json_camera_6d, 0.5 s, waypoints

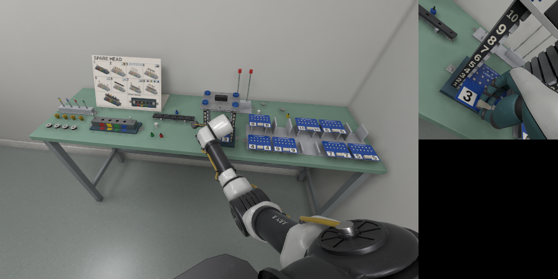R 41 -11 902, 0 61 79, 12 -78 61, 9, tips 14 34 125, 23 58 126, 6 59 125, -10 43 56, -22 41 51. Base. Head -28 45. Camera 713, 0 -70 -71
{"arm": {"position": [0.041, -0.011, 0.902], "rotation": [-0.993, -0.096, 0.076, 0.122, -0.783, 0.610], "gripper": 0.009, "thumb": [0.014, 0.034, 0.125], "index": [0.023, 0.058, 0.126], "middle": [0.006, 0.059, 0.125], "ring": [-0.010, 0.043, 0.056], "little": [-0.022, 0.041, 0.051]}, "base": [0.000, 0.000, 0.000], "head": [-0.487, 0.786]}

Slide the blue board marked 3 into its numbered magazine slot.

{"arm": {"position": [0.045, -0.030, 0.910], "rotation": [-0.991, -0.091, 0.094, 0.117, -0.936, 0.333], "gripper": 0.022, "thumb": [0.015, 0.028, 0.125], "index": [0.024, 0.064, 0.126], "middle": [0.006, 0.064, 0.125], "ring": [-0.010, 0.042, 0.058], "little": [-0.021, 0.039, 0.053]}, "base": [0.000, 0.000, 0.000], "head": [-0.487, 0.787]}
